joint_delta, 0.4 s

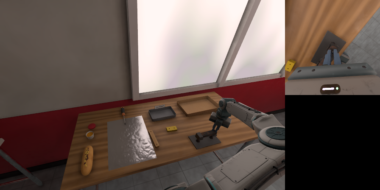R joints 90 67 63 80 -61 71 -146, 385 -510 95, -2 1 -100, -82 -57 1, 8. Torso joints 599. Base. Camera 8 124 768, 78 -24 -57, -29 -96 0

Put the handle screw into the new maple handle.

R499495502499507506502492 B500500500
